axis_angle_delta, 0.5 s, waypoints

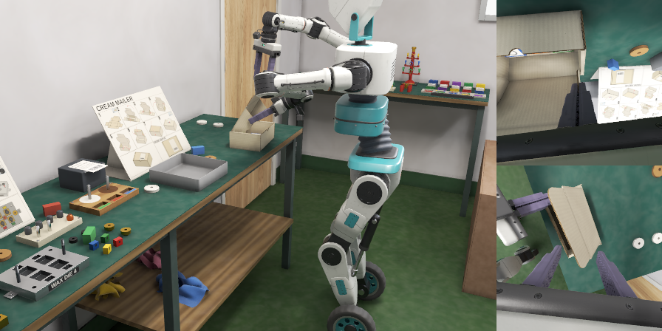R 491 -49 285, 13 1 -99, 87 -48 11, 68. L 486 85 134, 85 5 -52, -9 100 -4, 2. Base. Camera -223 2063 696, 32 -88 -34, -94 -35 1

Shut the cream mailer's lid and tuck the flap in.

right position: 4.7 2.6 -2.5; rotation: -0.07 0.23 0.97 30.5
left position: 0.0 0.1 -0.2; rotation: -0.28 0.96 0.01 0.7; gripper: 0.0
base: 0.0 0.0 0.0
